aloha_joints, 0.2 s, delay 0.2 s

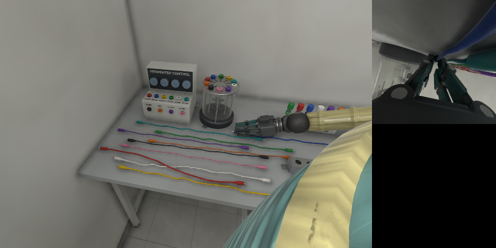R joints 76 75 70 114 5 -14 61, 662 -271 30, 49 78 -38, -85 53 0, 12. Torso joints 661. Base. Camera 134 133 602, 73 -20 -66, -27 -96 -1
[1.331, 1.316, 1.219, 1.993, 0.082, -0.240, 1.059, 0.11, 0.661, 0.000, 0.000, 0.000]

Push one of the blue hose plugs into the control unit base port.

[1.555, 1.322, 1.056, 2.046, -0.151, -0.229, 1.315, 0.00, 0.661, 0.000, 0.000, 0.000]
